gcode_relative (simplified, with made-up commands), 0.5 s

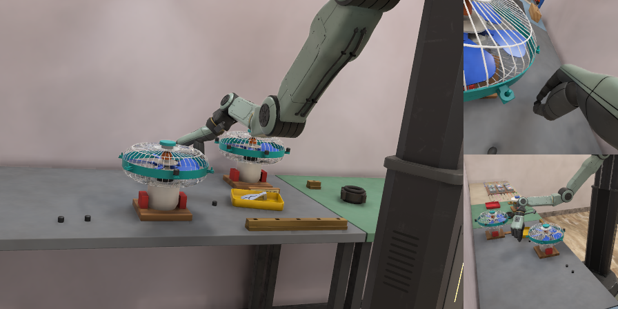R 718 -232 80, 0 0 -100, 90 43 0, 2, tips 19 41 149, 22 71 150, 8 53 82, -13 48 72. Base. Camera -369 885 466, 62 -76 -20, -75 -65 12

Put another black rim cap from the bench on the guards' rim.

G91 G1 X32.7 Y50.0 Z69.5 A-0.1 B0.0 C18.5 S0.0
M100 (middle) 0.0 0.6 -1.3
M100 (ring) 0.0 2.5 -2.5
